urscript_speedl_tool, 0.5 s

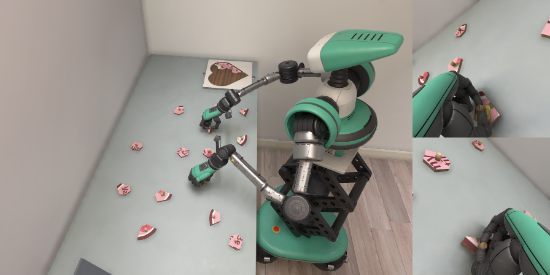R 22 1114 1183, -1 100 -1, -100 0 5, 2, tips 17 34 106, 18 57 107, 7 43 72, -10 40 64, -21 39 58. L -21 1112 847, 0 100 0, 99 0 16, 2, tips 17 -34 106, 18 -58 107, 6 -43 73, -10 -40 64, -21 -39 58. Base. Camera 1942, 0 70 71, 100 0 0

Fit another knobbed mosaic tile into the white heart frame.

speedl(in_tool([-0.068, 0.038, -0.074, 0.00, 0.00, 0.12]), a=5) # right
rq_move(255) # right
set_thumb([0.002, 0.002, 0.000]) # right
set_index([0.000, -0.003, 0.000]) # right
set_middle([0.000, 0.000, -0.009]) # right
set_ring([0.000, 0.002, -0.007]) # right
set_little([-0.001, 0.002, -0.004]) # right
speedl(in_tool([-0.002, 0.014, -0.072, 0.00, 0.00, 0.49]), a=5) # left
rq_move(255) # left
set_thumb([0.000, -0.004, 0.000]) # left
set_index([0.000, 0.003, 0.000]) # left
set_middle([0.000, 0.000, -0.008]) # left
set_ring([0.000, -0.002, -0.006]) # left
set_little([-0.001, -0.002, -0.005]) # left
set_base([0.000, 0.000, 0.000])
